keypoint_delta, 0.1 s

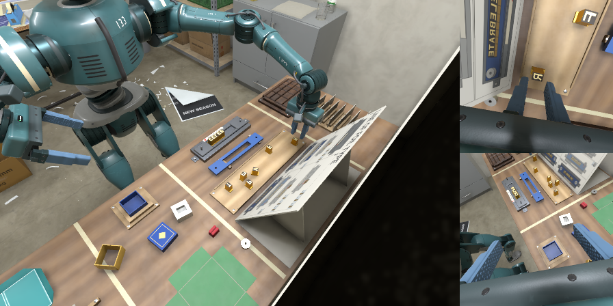R -326 394 370, 65 67 34, 46 0 -89, 110. L 243 624 625, 0 100 -1, -73 1 68, 26. Base. Camera 1534, 0 76 65, 100 0 0

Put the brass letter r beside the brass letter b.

R500500500 L498521498502500500502500500 B500500500
